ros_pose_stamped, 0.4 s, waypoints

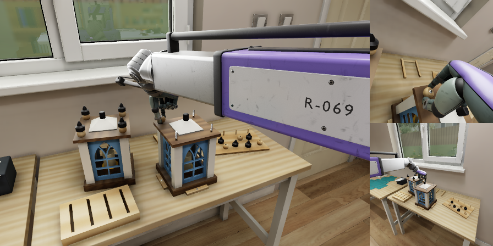R 774 105 217, 4 -3 -100, 74 -67 5, 4, tips 15 30 122, 15 66 123, 7 32 70, -8 29 64, -17 31 57. Base. Camera 88 312 550, 82 -35 -44, -39 -92 1
pose: {position: {x: 0.7741, y: 0.1049, z: 0.2170}, orientation: {x: 0.913, y: 0.408, z: 0.010, w: 0.023}}
gripper: {position: 0.0044}
thumb: {thumb_x: 0.0147, thumb_y: 0.0298, thumb_z: 0.1218}
index: {index_x: 0.0153, index_y: 0.0663, index_z: 0.1228}
middle: {middle_x: 0.0067, middle_y: 0.0321, middle_z: 0.0696}
ring: {ring_x: -0.0081, ring_y: 0.0286, ring_z: 0.0644}
little: {little_x: -0.0174, little_y: 0.0311, little_z: 0.0566}
base: {forward: 0.0000, left: 0.0000, turn_left: 0.000}

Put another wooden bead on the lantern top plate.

pose: {position: {x: 0.8000, y: 0.0596, z: 0.2469}, orientation: {x: 0.913, y: 0.408, z: 0.010, w: 0.023}}
gripper: {position: 0.0188}
thumb: {thumb_x: 0.0146, thumb_y: 0.0209, thumb_z: 0.1218}
index: {index_x: 0.0148, index_y: 0.0745, index_z: 0.1228}
middle: {middle_x: 0.0068, middle_y: 0.0336, middle_z: 0.0788}
ring: {ring_x: -0.0083, ring_y: 0.0293, ring_z: 0.0725}
little: {little_x: -0.0175, little_y: 0.0311, little_z: 0.0650}
base: {forward: 0.0001, left: -0.0001, turn_left: 0.000}
